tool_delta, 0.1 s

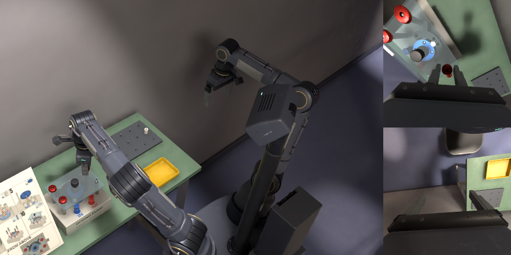R 253 1223 1398, 0 100 0, -74 0 -67, 110. L -206 1333 1088, 0 100 0, -7 0 100, 32. Base. Camera 1479, 9 71 70, 99 -12 0

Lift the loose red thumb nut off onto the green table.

R500500500 L500500500500500544468 B500500500
